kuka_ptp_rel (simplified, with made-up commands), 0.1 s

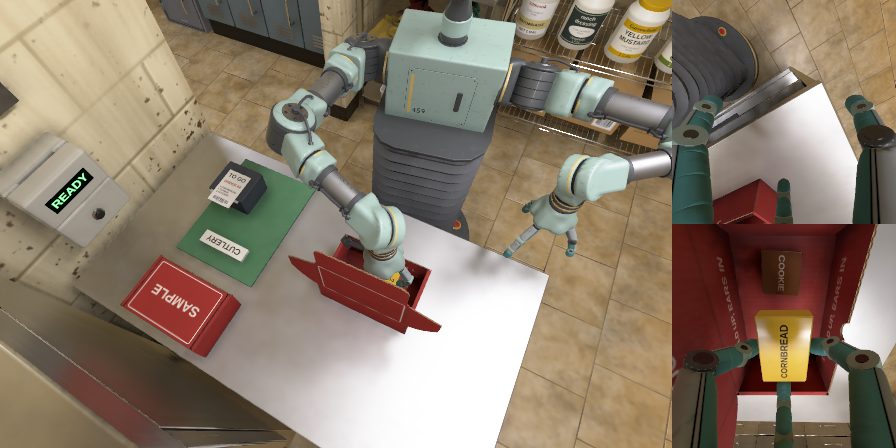R joints 106 12 -108 81 -96 87 77, 546 -9 111, 1 9 -100, -78 62 4, 58, tips 0 -38 146, 34 19 146, -31 18 146. L joints 121 67 -114 134 -112 102 111, 350 309 129, 4 0 -100, 21 98 1, 142, tips 0 82 147, 71 -41 147, -71 -41 147. Torso joints 364. Base. Camera 877 39 985, -44 -21 -88, -32 95 -7

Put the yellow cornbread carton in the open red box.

R: PTP_REL {A1 -1.45, A2 -0.17, A3 -0.42, A4 -0.08, A5 -0.78, A6 -1.28, A7 0.78}
R: GRIP(43.9)
L: PTP_REL {A1 0.01, A2 0.05, A3 -0.01, A4 -0.01, A5 -0.01, A6 0.00, A7 -0.05}
